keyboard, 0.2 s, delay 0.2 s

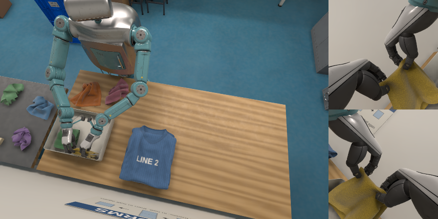R -549 1060 165, 6 83 -55, 4 -56 -83, 2, tips 20 41 123, 21 60 125, 4 57 125. L -469 1060 150, -27 83 -48, 36 55 75, 7, tips 15 -39 122, 21 -61 125, 4 -61 125. Base. Camera 1982, -1 93 37, 100 1 0

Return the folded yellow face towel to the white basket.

R> f12 w2 k1 x2 L> f12 w1 x7
